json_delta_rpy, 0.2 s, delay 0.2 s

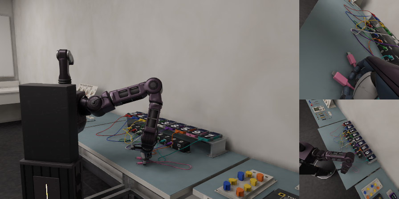R 108 -405 -2, 0 0 -100, 96 29 0, 8, tips 15 25 90, 15 54 92, 6 36 62, -8 34 55, -18 33 50. Base. Camera -1143 -647 569, 97 16 -17, 17 -99 1

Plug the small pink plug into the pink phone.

{"arm": {"position": {"x": -0.3, "y": -0.9, "z": -0.5}, "grip": 0.02, "thumb": {"thumb_x": 0.0, "thumb_y": 1.9, "thumb_z": 0.0}, "index": {"index_x": 0.5, "index_y": -2.5, "index_z": -0.1}}}
